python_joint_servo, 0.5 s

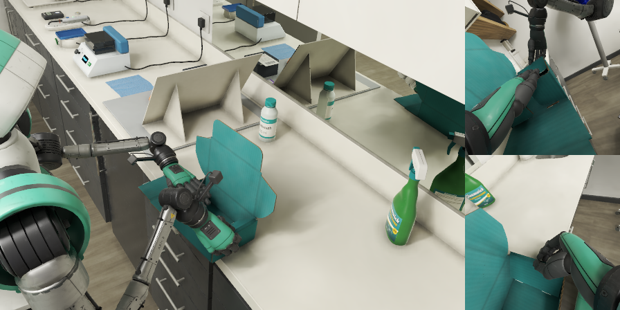R joints 12 12 -30 117 -17 -96 127, 484 -121 79, 61 37 -70, 16 -92 -34, 4, tips 22 37 123, 21 55 124, 4 58 124, -13 59 122, -27 57 110. L joints 26 30 -27 76 101 -74 -78, 455 100 5, -5 -47 -88, -11 88 -46, 27, tips 47 -106 74, 27 -143 97, 4 -153 102, -18 -145 97, -40 -122 85. Torso joints 361. Base. Camera -33 -843 956, 47 67 -58, 84 -54 5
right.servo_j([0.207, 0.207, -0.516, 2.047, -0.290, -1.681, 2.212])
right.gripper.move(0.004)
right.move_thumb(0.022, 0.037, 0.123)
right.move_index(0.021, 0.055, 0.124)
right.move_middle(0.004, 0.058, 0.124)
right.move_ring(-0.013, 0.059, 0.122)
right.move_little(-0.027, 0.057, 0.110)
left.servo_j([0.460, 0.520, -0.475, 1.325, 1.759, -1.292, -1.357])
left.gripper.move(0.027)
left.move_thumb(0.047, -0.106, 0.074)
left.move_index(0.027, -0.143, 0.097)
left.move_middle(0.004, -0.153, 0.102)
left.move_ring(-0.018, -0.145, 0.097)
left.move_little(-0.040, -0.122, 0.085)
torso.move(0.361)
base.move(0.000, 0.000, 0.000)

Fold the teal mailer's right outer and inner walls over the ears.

right.servo_j([0.202, 0.194, -0.537, 2.013, -0.307, -1.674, 2.227])
right.gripper.move(0.000)
right.move_thumb(0.015, 0.042, 0.122)
right.move_index(0.021, 0.056, 0.124)
right.move_middle(0.005, 0.058, 0.124)
right.move_ring(-0.013, 0.058, 0.122)
right.move_little(-0.028, 0.057, 0.109)
left.servo_j([0.447, 0.513, -0.479, 1.305, 1.749, -1.283, -1.398])
left.gripper.move(0.032)
left.move_thumb(0.053, -0.101, 0.079)
left.move_index(0.026, -0.143, 0.097)
left.move_little(-0.040, -0.124, 0.084)
torso.move(0.360)
